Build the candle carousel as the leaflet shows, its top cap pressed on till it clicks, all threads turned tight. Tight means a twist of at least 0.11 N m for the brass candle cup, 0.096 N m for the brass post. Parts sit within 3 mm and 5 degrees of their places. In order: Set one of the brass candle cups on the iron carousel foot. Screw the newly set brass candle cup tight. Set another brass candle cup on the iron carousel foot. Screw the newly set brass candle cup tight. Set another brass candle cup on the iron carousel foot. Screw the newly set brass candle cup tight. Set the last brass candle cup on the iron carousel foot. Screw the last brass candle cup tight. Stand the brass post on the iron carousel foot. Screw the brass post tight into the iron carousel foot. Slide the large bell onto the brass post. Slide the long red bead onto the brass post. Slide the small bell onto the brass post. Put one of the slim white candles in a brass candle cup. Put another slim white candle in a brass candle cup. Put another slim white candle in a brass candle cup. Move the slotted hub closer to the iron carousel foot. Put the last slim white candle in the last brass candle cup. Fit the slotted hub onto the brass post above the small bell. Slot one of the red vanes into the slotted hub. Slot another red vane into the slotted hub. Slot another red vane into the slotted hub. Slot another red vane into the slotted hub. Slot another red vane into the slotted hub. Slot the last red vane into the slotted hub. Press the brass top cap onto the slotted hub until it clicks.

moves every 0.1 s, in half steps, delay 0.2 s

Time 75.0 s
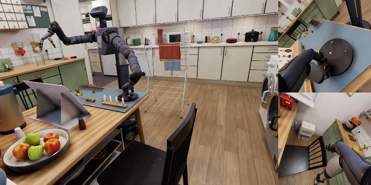C520 R282517651500600500415500447096t515488623i521606624m504606625r487607622l472604602e294508734 L472614548498600499579501439016t515471624i525437627m506443625r490457556l478458551e476540601

L505472507t500503500i500497500m500497500
R503498502 L496452511503500499500t501500500i500501500m500500499
L468448521501490498500t500503500i500498500m500499499
L439456532500478500500t500508500i499491499m500489500r500501502l500501501
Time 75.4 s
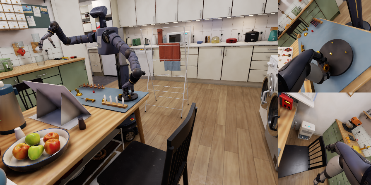C520 R281517650500600500415500447096t515488623i521606624m504606625r487607622l472604602e294508734 L473612548500600499580500440022t515473624i525435627m506439626r490457556l478458551e479540603

R497500501 L418468541500470500500t500505500i499492499m500488501r500502506l501502505
L406480546500466500500i499495499r500501504l500502504
L401488550501464503500r501503504l501502505
L401490550501464503500m500499500r501502504l501501504
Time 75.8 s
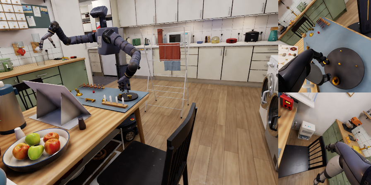C520 R282517650500600500415500447096t515488623i521606624m504606625r487607622l472604602e294508734 L462602554501600500587499451035t515479624i524428626m506431625r490458558l478459552e489542615

L401492550501464503500i500501500l501501504e507532554
L401494550499464502500r500500502l500500502
L400496552499466502500r499499501l500500501
L398496551501466503500r499499501
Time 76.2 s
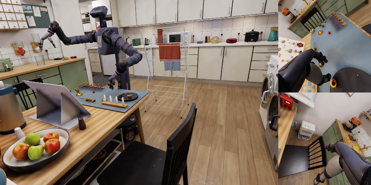C520 R282516651500600500415500447096t515488623i521606624m504606625r487607622l472604602e294508734 L441600565501600500597499475036t515479624i524427626m506428625r491461564l479461558e492550628

L399496549501464503500r500499501
L401496550499464502500r500500501
L401498550500466500500r500500501
L401500550502466501500
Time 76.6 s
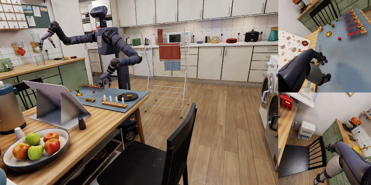C520 R282517651500600500415500447096t515488623i521606624m504606625r487607622l472604602e294508734 L420599576501600500600499500036t515479624i524428626m506428625r490460565l479461559e491557636

L401500550501464503500e453548515
L401502550499464502500e438558521
L401502550500466500500e427560521
L401502550500466500500e416558524
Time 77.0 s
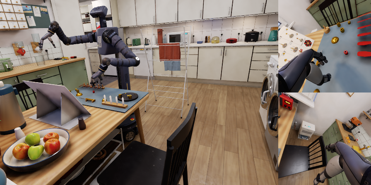C520 R282517651500600500415500447096t515488623i521606624m504606625r487607622l472604602e294508734 L399599587500600500597500526036t515479624i524428626m506428625r490460566l479461559e484565639

L404504550500464500500e405558532
L404506550499464502500
L402506549499466502500
L401506550498466499500e401532523
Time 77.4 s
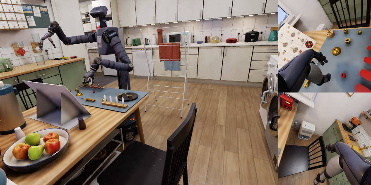C520 R282517651500600500415500447096t515488623i521606624m504606625r487607622l472604602e294508734 L379600599500600501587499550036t515479624i524428626m506428625r490460566l479461559e466577645

L405508548498464499500e415518496
L411510545500462500500e425508479
L424514538500468500500e439500471
L440520531500478500500e454496468
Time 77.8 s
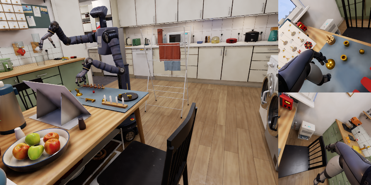C520 R282517651500600500415500447096t515488623i521606624m504606625r487607622l472604602e294508734 L358601610500600500571500570036t515479624i524428626m506428625r490460566l479461559e446584650

L462528520500488500500e477494467
L478534511e494496478
L490526506
L496512503
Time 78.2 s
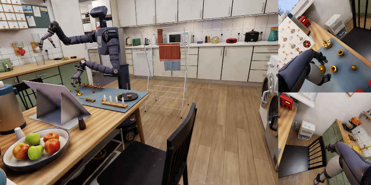C520 R282517651500600500415500447096t515488623i521606624m504606625r487607622l472604602e294508734 L345606616500600500558500582036t515479624i524428626m506428625r490460566l479461559e435584643

hold
hold
L501514498
L501530498
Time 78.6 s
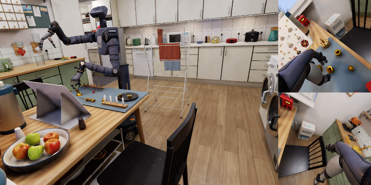C520 R282517651500600500415500447096t515488623i521606624m504606625r487607622l472604602e294508734 L343609617500600500558500582036t515479624i524428626m506428625r490460566l479461559e435584643

L501536498
L500532500t500496500i500505500m500504500
L502522501i500506500m500505500
L502512501t500496500i500506500m500505500
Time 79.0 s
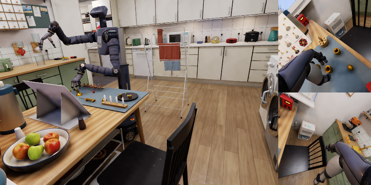C520 R282517651500600500415500447096t515488623i521606624m504606625r487607622l472604602e294508734 L343614617500600500558500582036t515479624i524428626m506428625r490460566l479461559e436584643

L500504500t500497500i500506500m500505500
Lt500497500i500506500m500505500
Lt500497500i500507500m500505500
Lt500496500i500501499m500505500
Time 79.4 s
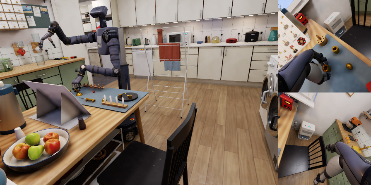C520 R282517651500600500415500447096t515488623i521606624m504606625r487607622l472604602e294508734 L343617617500600500558500582025t515474624i524435626m506434625r490460566l479461559e437584644

Lt500501500m500505500
Lt500497499i499505499m500501499
Lt500492498i499508499m500503498r500500498l500500499
Lt501488498i499508499m500504498r500500497l501500497
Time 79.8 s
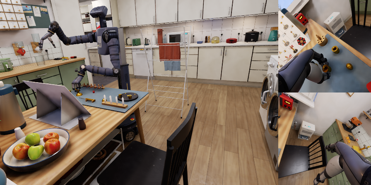C520 R282517651500600500415500447096t515488623i521606624m504606625r487607622l472604602e294508734 L343617617500600500558500582020t515473625i524438625m506439626r490460566l479461559e437584644

Lr500500497
Lt502488497r500500497l501499497
L501498498i498507498r500500497
L507478495r500500497l500500498
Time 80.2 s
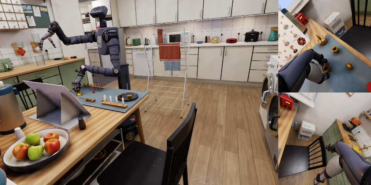C520 R282517651500600500415500447096t515488623i521606624m504606625r487607622l472604602e294508734 L343617617500600500558500582018t515473625i525440626m506439625r490460563l479461557e437584644

L518458487500498500500r500500497l500500498
L536456472500480500500
L556466458500462500500i499508497m499505498r500499497l500499498
L571474446500450500500t502487497i498509497l500499498e517502510
